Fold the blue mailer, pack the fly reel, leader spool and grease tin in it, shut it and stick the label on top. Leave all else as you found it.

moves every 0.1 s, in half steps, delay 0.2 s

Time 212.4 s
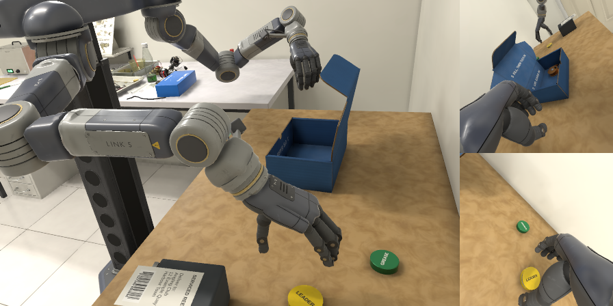C527 R513598355500600501599500483080t515499624i521594625m503595625r488595621l472596607e410546377 L545585519501597474495526596023t515472624i521434626m504434626r488434621l472432609e487581586

R501500494
hold
hold
hold
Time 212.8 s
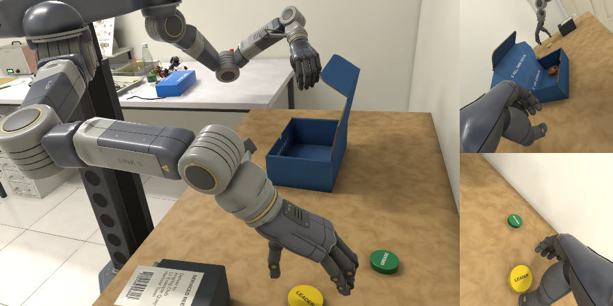C527 R515601349500600500599500483080t515499624i521594625m503595625r488595621l472596607e416549378 L545585519501597474495526596023t515472624i521434626m504434626r488434621l472432609e487581586

hold
R501498503
hold
hold
R497498501
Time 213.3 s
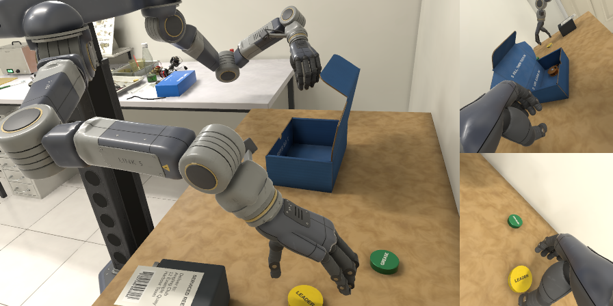C527 R515601349500600500599500483080t515499624i521594625m503595625r488595621l472596607e416549378 L545585519501597474495526596023t515472624i521434626m504434626r488434621l472432609e487581586

hold
R497500501
R495514502
R494532503e502510501
R494542503
R495544502
R497542501
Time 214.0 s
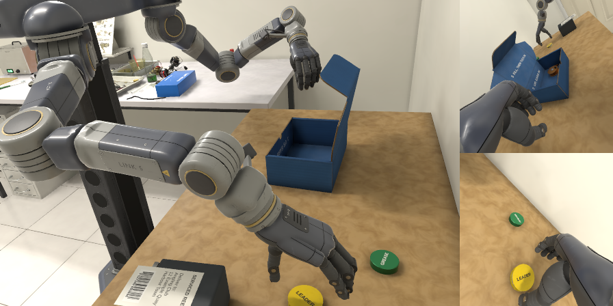C527 R515605349500600500599500483080t515499624i521594625m503595625r488595621l472596607e416550378 L545585519501597474495526596023t515472624i521434626m504434626r488434621l472432609e487581586

R499536502
R499520502
hold
hold
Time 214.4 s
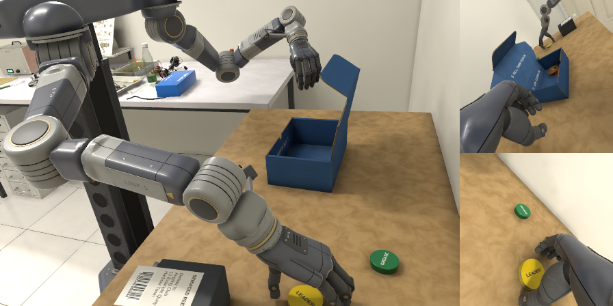C527 R514614349500600500599500483080t515499624i521594625m503595625r488595621l472596607e416555380 L545585519501597474495526596023t515472624i521434626m504434626r488434621l472432609e487581586

R497498501
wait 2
Rt500505500i500494500m501495500r500495500l500488503
hold
Rt500505500i500494500m500495500r500494500l500490502
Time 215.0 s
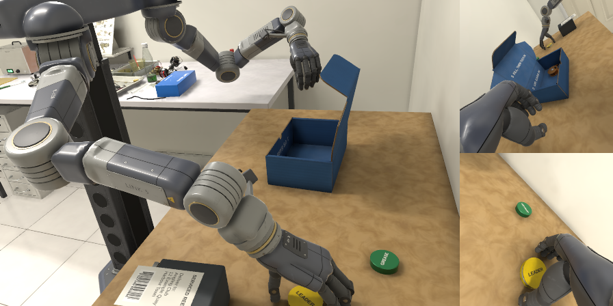C527 R514615349500600500599500483080t515499624i521594625m503594625r488595621l472595607e416555380 L545585519501597474495526596023t515472624i521434626m504434626r488434621l472432609e487581586

Rt500505500i500494500m500495500r500495500l500495500
Rt499505500i500494500m500495500r500495500l500496500
Rt499505500i500494500m500495500r500495500l500496500
Rt500504500i500495500m500495500r500495500l500496500
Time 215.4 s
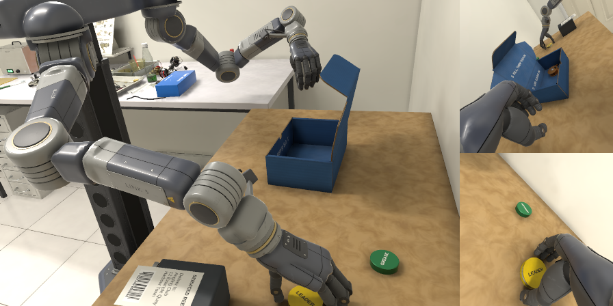C527 R514615349500600500599500483065t515506624i521585625m504587625r488587621l472582609e416555380 L545585519501597474495526596023t515472624i521434626m504434626r488434621l472432609e487581586

Rt500504500i500495500m500495500r500495500l501496500
Rt500504500i500495500m500495500r500495500l500496500
Rt500504500i500495500m500495500r500495500l500496500
Rt500504500i500495500m500495500r500495500l500496500
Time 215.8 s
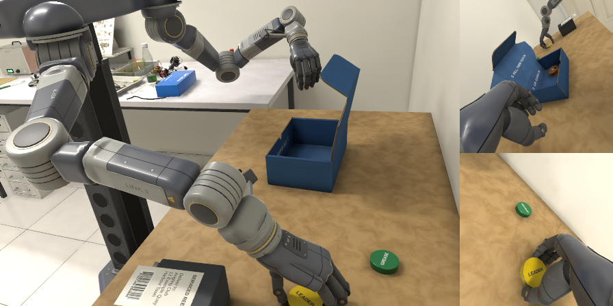C527 R514615349500600500599500483054t515511624i521579625m504581625r488581621l472577609e416555380 L545585519501597474495526596023t515472624i521434626m504434626r488434621l472432609e487581586

Rt500505500i500495500m500495500r500495500l500496500
Rt500499500i500501500m500495500r500495500l500495500
Rt500501500i500499500m499500500r500494500l500499500
Rt501509499i500496499m500499499r500496500l500501500
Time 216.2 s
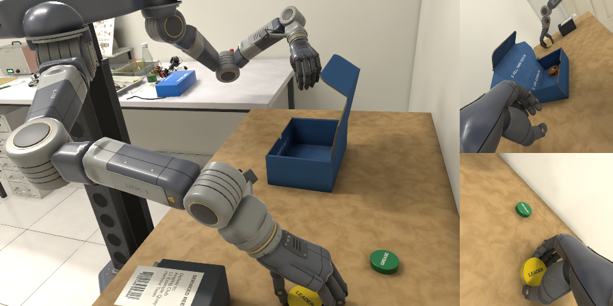C527 R514615349500600500599500483047t515513625i521574625m504576625r488575621l472572609e416555380 L545585519501597474495526596023t515472624i521434626m504434626r488434621l472432609e487581586

Rt501517498i500492499m500498499
Rt501519497i500491499m501496499
Rm500495499
Rt501517497i499488498m500492499r500498500l500499500
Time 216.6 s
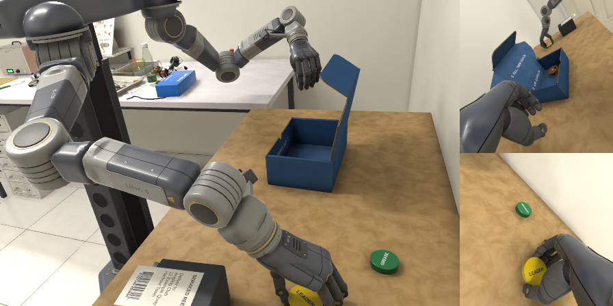C527 R514615349500600500599500483044t515516624i521574625m504576625r488570621l472572609e416555380 L545585519501597474495526596023t515472624i521434626m504434626r488434621l472432609e487581586

hold
hold
R499456502
R498416503e496456486
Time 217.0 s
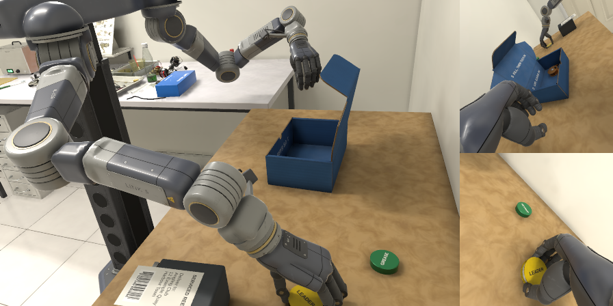C527 R514615349500600500599500483043t515517624i521574626m504576626r488569622l472571609e416555380 L545585519501597474495526596023t515472624i521434626m504434626r488434621l472432609e487581586

R495414513500498500500e492452486
R490436529500496500500
R484448560500496500500
R480452592500496500500t499517497m501493498r500498500
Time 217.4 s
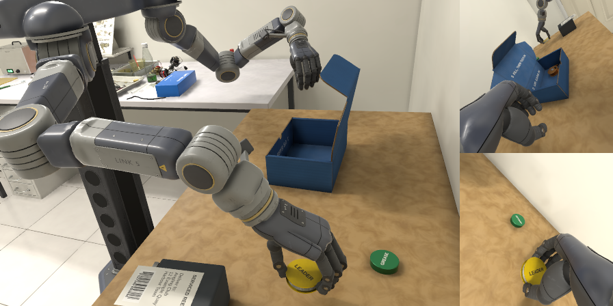C527 R514602350500600500599500484043t516517624i521574626m503575626r488569622l472571609e414548378 L545585519501597474495526596023t515472624i521434626m504434626r488434621l472432609e487581586

R478458621502494501500e464474494
R481466639502494501500e480472495
R495476642500494500500e504476498
R510484637500494500500e532480500
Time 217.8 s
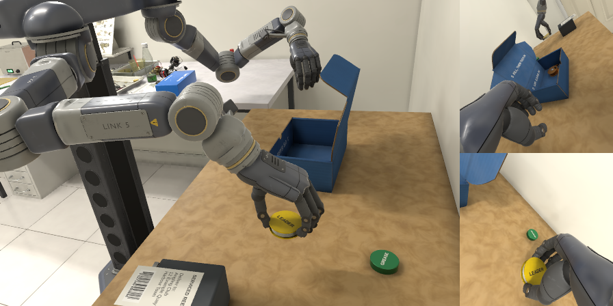C527 R510591372500600500599500488043t515516624i521574626m504575625r487569622l472571609e406543376 L545585519501597474495526596023t515472624i521434626m504434626r488434621l472432609e487581586

R525492627502494501500e554486503
R536498619502494501500e569492507
R544498617502492501500e586492514
R545498620500492500500e589496521
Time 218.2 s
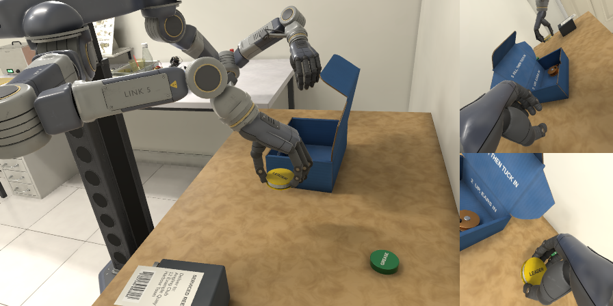C527 R513588401500600500600500492043t515516624i521574626m504575625r487569622l472571609e411538376 L545585519501597474495526596023t515472624i521434626m504434626r488434621l472432609e487581586

R543498619500492500500e594498528 Le503500499
R544500617501492498500e596498538
R543500611501492498500e591496542
R541498610501492498500
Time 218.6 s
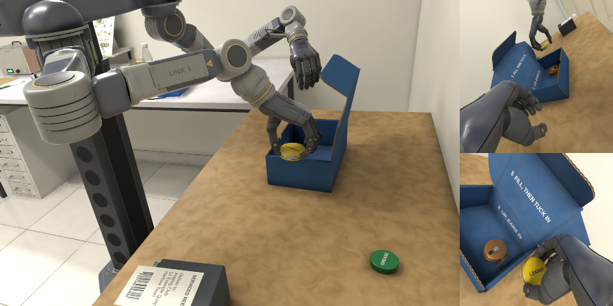C527 R524589427499600500600501498043t515516624i521574626m504575625r487569622l472571609e430537380 L545585519501597474495526596023t515472624i521434626m504434626r488434621l472432609e487580586

R537504606500494500500
R533512599500496500500e575504558
R525538581
R518564558
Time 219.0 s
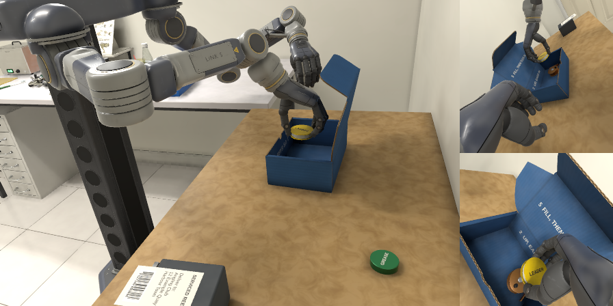C527 R533589450500600500600500503043t515516624i521574626m504575625r487569622l472571609e449537391 L545585519501597474495526596023t515472624i521434626m504434626r488434621l472432609e488581586

R508584530
R501588507e504546514
R497568498e497532505
R497542498e496522502
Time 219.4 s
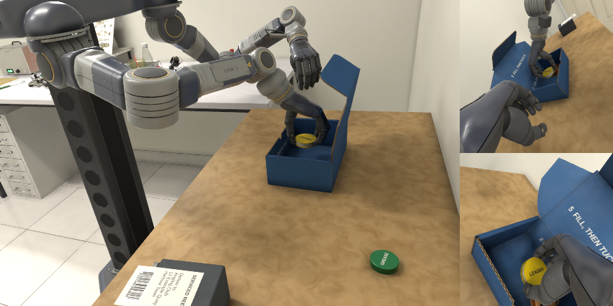C527 R537604461499600500600501503043t515516624i521574626m504575625r487569622l472571609e459544400 L545585519501597474495526596023t515472624i521434626m504434626r488434621l472432609e487581586

R498526499e500514504
R498518499
hold
hold
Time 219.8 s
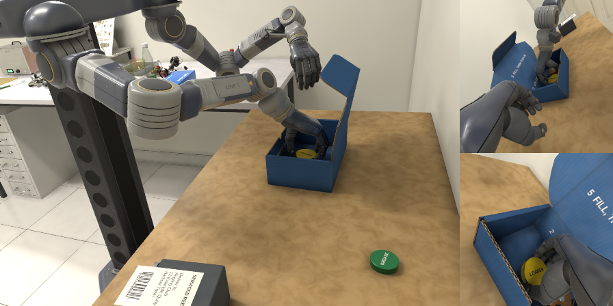C527 R537614461500600500600500503043t515516624i521574626m504575625r487569622l472571609e458549401 L545585519501597474495526596023t515472624i521434626m504434626r488434621l472432609e487581586

hold
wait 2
R498498496
hold
R497498498
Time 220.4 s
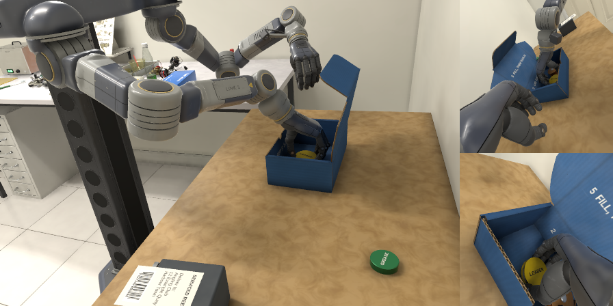C527 R537614461500600500600500503043t515516624i521573625m504575625r487569622l472571609e458549401 L545585519501597474495526596023t515472624i521434626m504434626r488434621l472432609e487581586

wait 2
Rt500513499i500492499m500495499
Rt500504500i500497500m500498500r500499500
Rt500499500i500501500m500501500r500501500l500501500
Rt500499500i500502500m500502500r500503500l500503500
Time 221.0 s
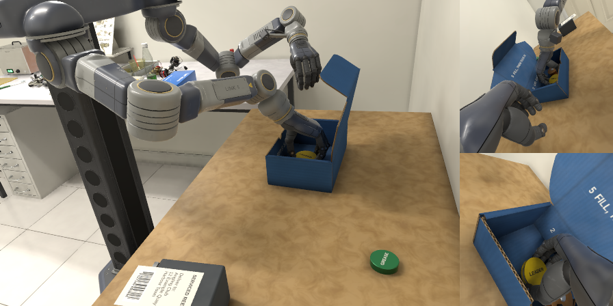C527 R536614460500600500600500503043t515516624i521573626m504575625r487569622l472571609e458549401 L545585519501597474495526596023t515472624i521434626m504434626r488434621l472432609e487581586

Rt500498500i500504500m500504500r500504500l500504500
Rt500497500i500504500m500504500r500505500l500505500
Rt500489500i500514500m500512500r500513500l500517499
Rm500512500r500518500l501516499
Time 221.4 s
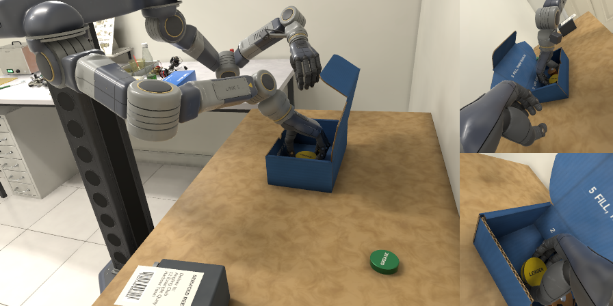C527 R536614460500600500600500503047t514514624i521576626m504577626r487570622l472573609e458549401 L545585519501597474495526596023t515472624i521434626m504434626r488434621l472432609e487581586

Rr500513500
Rt501498500m500503500r500508499
Rl500502500
hold
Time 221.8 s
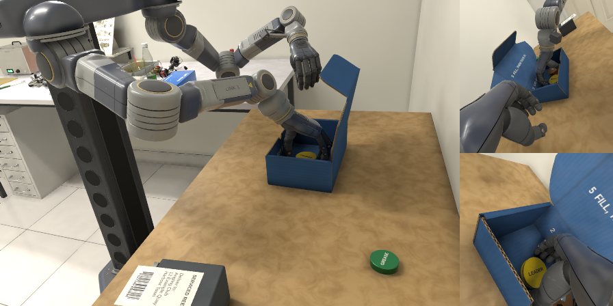C527 R536614460500600500600500503071t514503625i521589626m504590626r487588622l473591609e458549401 L545585519501597474495526596023t515472624i521434626m504434626r488434621l472432609e487581586

hold
hold
R498494499
R498474499
